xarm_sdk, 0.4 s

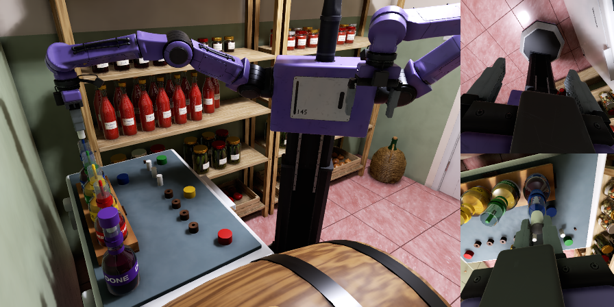R 347 -772 1142, 0 1 -100, -75 -67 0, 20. L 321 101 1239, 0 0 -100, 0 -100 0, 94. Base. Camera 1154 -123 1522, -87 -16 -47, -18 98 0
right.set_servo_cartesian([347.2, -772.0, 1141.5, -179.9, 0.4, -48.3])
right.set_gripper_position(180)
left.set_servo_cartesian([321.3, 101.4, 1238.7, -180.0, 0.0, 0.0])
left.set_gripper_position(850)
base.move(0.0, 0.0, 0.0)

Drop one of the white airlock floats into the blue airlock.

right.set_servo_cartesian([347.1, -771.3, 1133.4, -179.8, 0.3, -48.3])
right.set_gripper_position(144)
left.set_servo_cartesian([320.9, 102.4, 1238.7, -180.0, 0.0, 0.0])
